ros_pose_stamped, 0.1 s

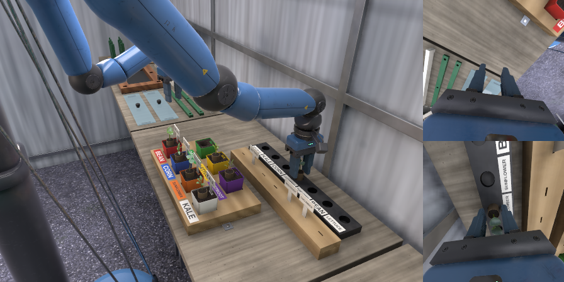R 611 -229 898, 0 0 -100, -99 17 0, 35. L 454 282 1001, 0 0 -100, -98 -17 0, 35. Base. Camera -31 -737 1457, 47 73 -50, 84 -55 -1
right_pose: {position: {x: 0.6106, y: -0.2289, z: 0.8983}, orientation: {x: 0.644, y: -0.765, z: 0.000, w: 0.002}}
right_gripper: {position: 0.0353}
left_pose: {position: {x: 0.4539, y: 0.2818, z: 1.0013}, orientation: {x: 0.766, y: -0.643, z: 0.000, w: 0.001}}
left_gripper: {position: 0.0354}
base: {forward: 0.0000, left: 0.0000, turn_left: 0.000}

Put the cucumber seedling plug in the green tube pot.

right_pose: {position: {x: 0.6108, y: -0.2289, z: 0.8959}, orientation: {x: 0.644, y: -0.765, z: 0.001, w: 0.001}}
left_pose: {position: {x: 0.4536, y: 0.2817, z: 1.0013}, orientation: {x: 0.766, y: -0.643, z: 0.000, w: 0.001}}
base: {forward: 0.0000, left: -0.0001, turn_left: 0.000}
